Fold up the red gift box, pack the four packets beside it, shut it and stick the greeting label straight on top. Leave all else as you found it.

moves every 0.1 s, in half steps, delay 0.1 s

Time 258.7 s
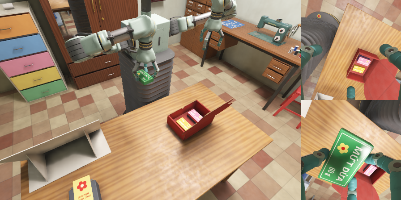C546 R500623414500600500582500557063t500450646i528519646m472520646e431581400 L594613480500600500600500492112t500565647i555468646m444468647e629581533

hold
hold
hold
hold
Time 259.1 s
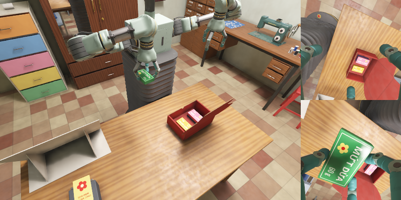C546 R500623415500600500584500555063t500450646i528519646m472519646e432581402 L596613479500600500599500489112t500565647i555468646m444468647e634581530

hold
hold
hold
hold
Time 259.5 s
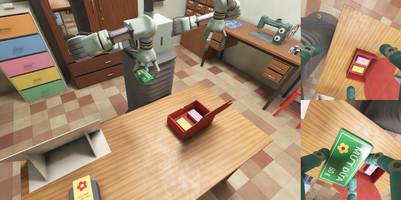C546 R500623414500600500584500555063t500450646i528519646m472520646e433581402 L596613479500600500599500489112t500565647i555468646m444468647e634582531

hold
R518518498i503494500m501492499 L502504489496508501500t500494500i494503500m505503500
R548540495 L510512473492516502500t500488500i489507500m510506500
R588576490 L521522456486524503500t500489500i489507500m510506500
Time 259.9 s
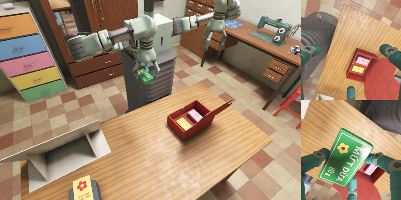C546 R500623414501600500584500555063t500450646i528519646m472520646e433581402 L596613479500600500599500489110t500563647i554468646m445468647e634582531

R620600485 L525526447484530504500t500492500i489506500m510506500
R638620483 L528528442482534502500t500496500i489506500m511506500
R646628483 L525528441480534503500t500496500i489506500m511506500
R648630484500498498500 L523528441480534503500t500495500i496503500m510505500
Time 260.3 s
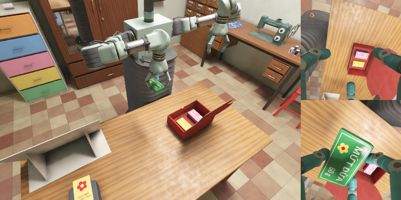C546 R517638412500600500584500555063t500450646i528519646m472520646e450588396 L600617470498600492596500473082t500551647i541476646m458476647e635586529

R648632484 L521528442480534503500t500491500i496503500m504502500
R648632482 L523528441480534503500t500492500i500501500m501500500
R643634481t500512499 L525528439480534503500t500496499i492504499m506504499
R627638481m500492499 L525530439480534503500t500497500i498501500m502501500
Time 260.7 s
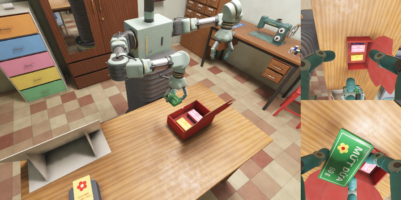C546 R542660409499600501583500556063t500450646i528519646m472520646e474601394 L604622460494598482589497455066t500543647i535480646m466480647e637592528

R605644484 L523530439480536503500t500496499i496502499m504503499
R569648486 L523530439480536503500t500489498i490506497m511506497
R539648489 L522528437482534502500t500499500i499500500m501501500
R514636491 L523528433482530502500t500500501i504498501m496498501
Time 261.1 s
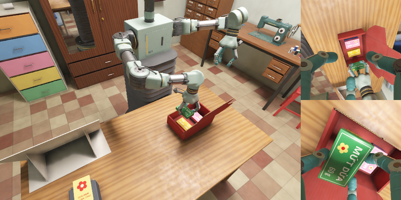C546 R562684407499600501583500556063t500450647i528518646m472520646e492616399 L609628449487596473578493438053t500537646i529483645m471483646e637598526

R503618495 L523530431486526501500t500503501
R499588496 L522530435490516502500
R498560499 L518524446
R498530500t500513499i502493499m501491499 L513516466
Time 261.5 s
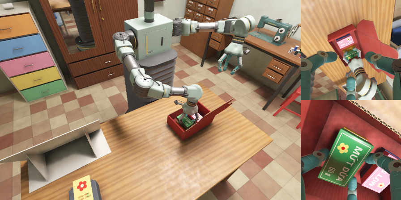C546 R564705405500600501583500556063t500450647i528518646m472520646e495630402 L613633438481593468568489427058t500537646i532482646m468482646e637603521

L505506485
hold
Rt500514498i501493499
Rt500515498i500493499m502490498
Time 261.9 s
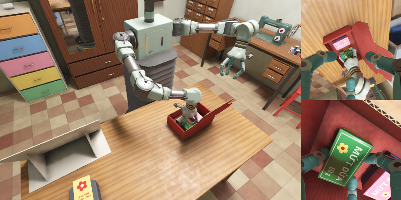C546 R564710405500600500583500556063t500450647i528518646m472519646e495633402 L615635433481593468567488427059t500538646i532482646m468481646e636604518

hold
hold
Ri501493499
R496496499 L496496501
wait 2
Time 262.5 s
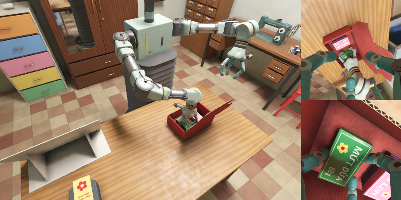C546 R564710405500600500583500556063t500450647i528518645m472519646e495633402 L615635433481593467567488427059t500538646i532482646m468481646e636604518

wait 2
Rt500508499i500496500m501495499
Rt500499500i499500500m501500500
Rt500499500i501501500m499501500
Rt500498500i503501500m497501500
Rt500497500i504502500m496501500
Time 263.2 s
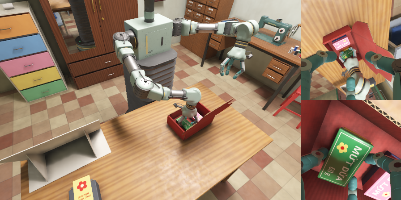C546 R564709405500600500583500556065t500447647i528519646m472520646e495633402 L615635433481593467567488427059t500538646i532482646m468481646e636604518

Rt500493500i512506500m487505500
Rt500485500i521511501m478510501
Rt500485500i522511501m477511501
Rt500492499i516508500
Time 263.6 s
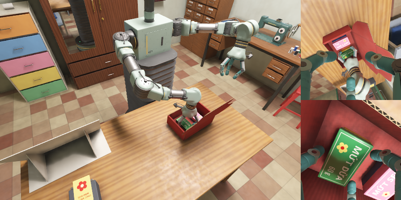C546 R564709405500600500583500556095t500436647i544527647m456527647e495633402 L615635433481593467567488427059t500538646i532482646m468481646e636604518

Rt500501500
Rt500505500
Rm499500500
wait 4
R496484501
R496458501
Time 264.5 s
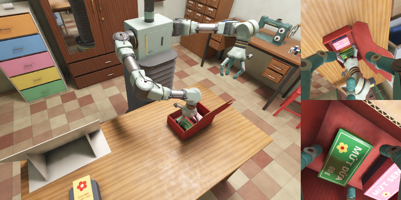C546 R564709405500600500583500556112t500436647i555532646m445532647e495633402 L615635433481593467567488427059t500538646i532482646m468481646e636604518

R496420499500496500500
R494382499498492499500
R485374495497474495500
R470394486493448487500
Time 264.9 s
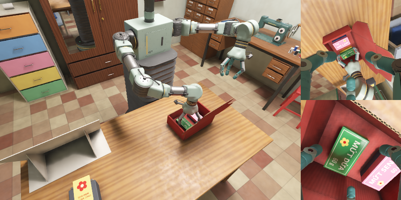C546 R564699405500600500582500557112t500436647i555532646m445532647e494626400 L615635433481593467567488427059t500538646i532482646m468481646e636604518

R458426479490424484500 L489498488
R451448472487408480500 L477498462
R450458471487404480500 L459498427502502500500
R450460471487402478500 L440500393502502501500
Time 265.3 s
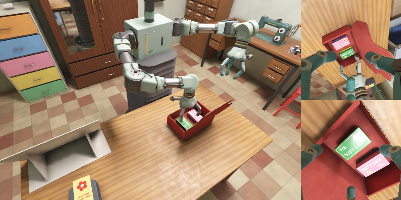C546 R559685402509600496557498582112t500436647i555532646m445532647e484616396 L614635432481593467567488427059t500538646i533482646m468481646e636604516

R450462471487402478500 L429500369504502501500
R450460471487402478500 L422500358504502501500
R448462471483402479500 L421500354504502501500
R451460472477404479500 L421498356502502501500
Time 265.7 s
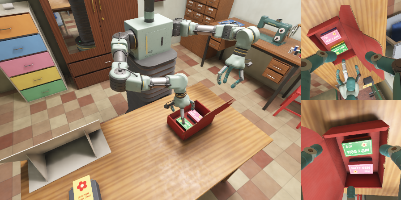C546 R551679397523597498504501600112t500436647i555532646m445532647e468612393 L604636412479593470566491426059t500538646i533482646m468481646e626601496

R451460474470406478500 L424508368502502501500
R453460474464408478500 L431524389
R453460474460410478500e420486508 L446546424500500500500
R453462474458412477500e421486512 L464566467
